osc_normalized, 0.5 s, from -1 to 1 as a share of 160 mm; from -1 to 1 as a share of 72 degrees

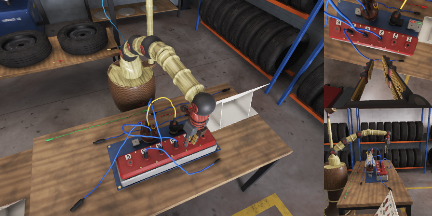R 811 0 308, -8 -2 -100, -18 98 0, 28. Base. Camera 1152 -330 1059, -58 31 -75, 46 89 1

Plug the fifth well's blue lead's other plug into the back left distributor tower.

[0.000, -0.002, 0.000, 0.000, 0.000, 0.000, 0.57, 0.087, 0.862, 0.001]
